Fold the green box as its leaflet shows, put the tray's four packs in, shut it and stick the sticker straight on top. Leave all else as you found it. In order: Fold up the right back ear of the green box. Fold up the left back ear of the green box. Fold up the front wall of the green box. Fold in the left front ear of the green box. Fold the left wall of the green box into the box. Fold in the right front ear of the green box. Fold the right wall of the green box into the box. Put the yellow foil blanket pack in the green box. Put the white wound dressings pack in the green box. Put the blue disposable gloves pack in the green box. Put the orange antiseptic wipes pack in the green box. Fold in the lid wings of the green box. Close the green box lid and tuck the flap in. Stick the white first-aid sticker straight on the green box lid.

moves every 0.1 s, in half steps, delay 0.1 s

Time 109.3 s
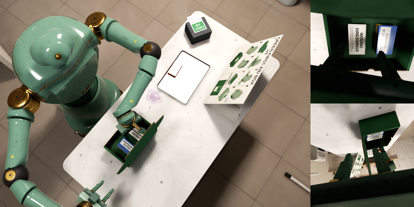C573 R446794246546565561420500560045e362760255 L473812312511598486422499438071e495750386

L566502620502542501500
L566502620502542501500
L567500618502542501500
L567504618503542499500
L568506621503542499500
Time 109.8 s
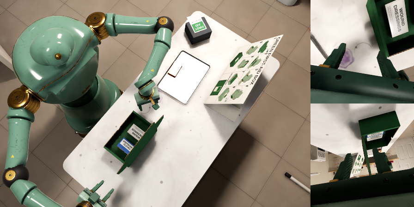C573 R446794246546565561420500560045e362760255 L491812343504598483404499472071e508756423

L568510621502542501500
L567510618500542500500
L569512619500542500500
L569512619500542500500
L569512619501542498500
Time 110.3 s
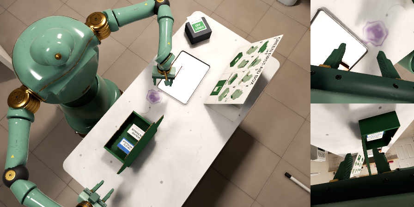C573 R446794246546565561420500560045e362760255 L510814375497598482401499511071e503764457

L569510619501542498500
L569510622503542499500
L565512614502538501500
L539508570500524500500
L515502527
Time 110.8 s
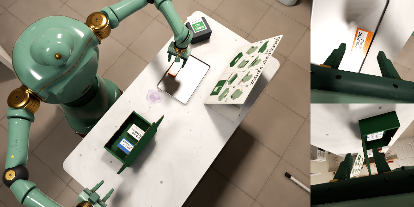C573 R446794246546565561420500560045e362760255 L528817406491598484412499547071e493766475

hold
hold
hold
hold
L497500501
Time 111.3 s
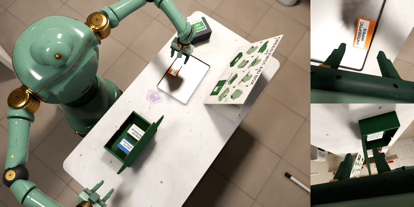C573 R446794246546565561420500560045e362760255 L530818409490598485414499551071e492766476

hold
hold
hold
L486534481
L476568464
L480572469
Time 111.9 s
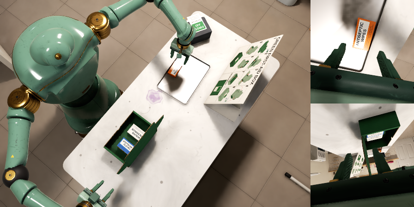C573 R446794246546565561420500560045e362760255 L529821408490598485414499551071e492766476

L488554482
L493538493
L498526496500500500460
L498514499500500500460
L500504500498500499460
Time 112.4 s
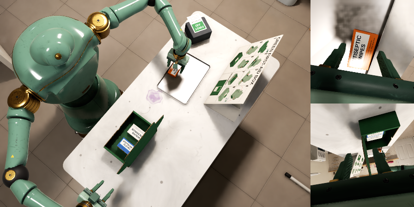C573 R446794246546565561420500560045e362760255 L526835403490598485414499551071e494770473

L499498502498500499460
L499496502500500500490
L500478500500500500490
L496454495500498500490
L485436475501488498500e505478496
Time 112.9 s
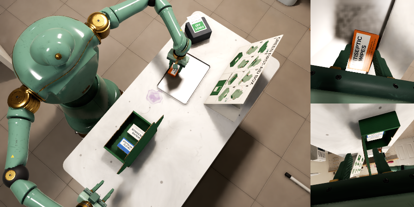C573 R446794246546565561420500560045e362760255 L526834403490598485414499551048e494770473

L472430449500478500500e516480477
L456442419502466501500e526486462
L443460398502454501500
L438470388500450500500
L438470385500450500500
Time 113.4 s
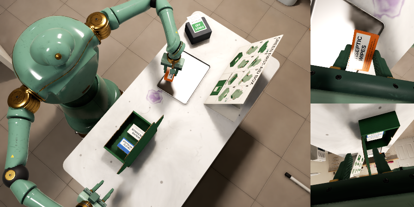C573 R446794246546565561420500560045e362761255 L517819387495599484404500527048e499765465

L435470386500448500500
L437474387500448500500
L437480387499448502500e521462381
L437488387497450501500
L437494387498448499500
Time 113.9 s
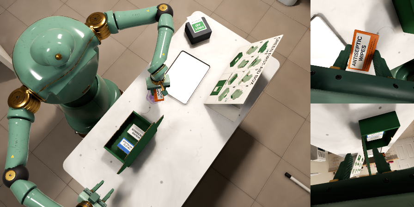C573 R446794246546565561420500560045e362761255 L500812356503599484402500480048e508758436

L435500386500448500500
L435502386500448500500
L437502387498448499500
L438500385498448499500
L441502392497450501500
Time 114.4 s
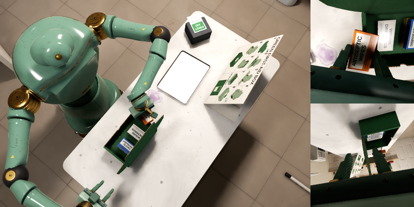C573 R446794246546565561420500560045e362761255 L483812325511599488422501437048e502749399

L461500432496468499500
L487498479
hold
L502498501
L498506499
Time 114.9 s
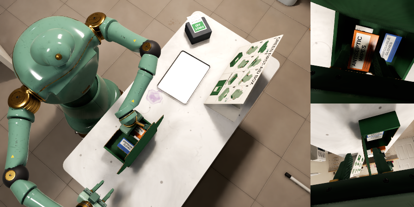C573 R446794246546565561420500560045e362761255 L475812310513598489439499421048e493747383

L500536500
L501566503
L499570502
L497556501500500500500
L497538501
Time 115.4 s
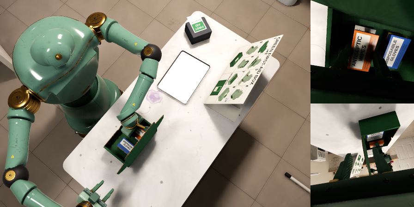C573 R446794246546565561420500560045e362761255 L475824310513599489439500421048e493754382

L499528502500500500514
L499514502
hold
hold
R504500508 L501494503
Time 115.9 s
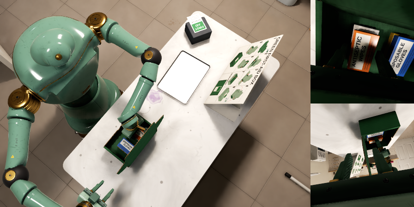C573 R446794246546565561420500560045e362761255 L475830310513599490439500421062e493758381

R526502537 L502476501
R552504569 L502454501500500500488
R562506586e518500502 L504428508
R563506584501502498500 L508416517498506499500
R556504577 L514428526491532496500
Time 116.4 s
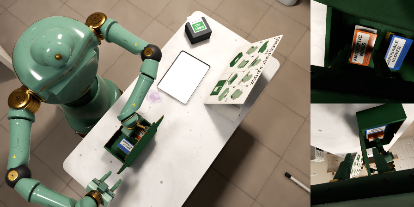C573 R455796258545565561420499560045e364761255 L475821311513599489439500421050e494752383

R550504568 L518452537483558496500
R540502554 L523470547479570495500
R527502538498500499460 L526476554477572494500
R512500518498500499460 L525478556478570493500
R504498505501500498472 L524478557478570493500
